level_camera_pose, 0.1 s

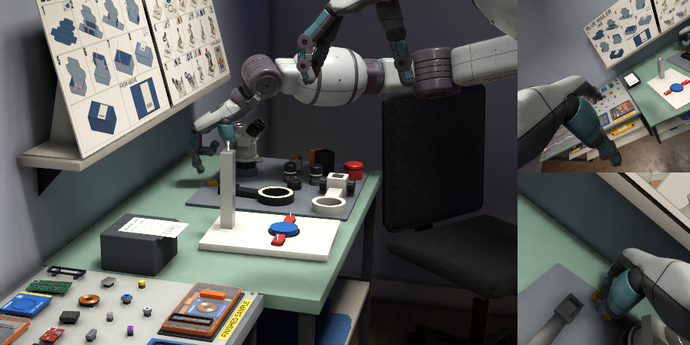R -106 605 2000, 0 100 0, -99 0 16, 20, tips 21 30 153, 23 86 155, 8 54 93. L 151 236 1269, 0 100 0, 98 0 -22, 119, tips 22 14 152, 30 -130 154, 6 -130 154. Base. Camera 662, 0 30 96, 100 -1 0
R474651750500600500401500516020t500500500i500500500m500500500 L538559567500600500598500478119t500500500i500500500m500500500 B500500500

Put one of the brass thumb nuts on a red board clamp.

R474655750500600500401500516020
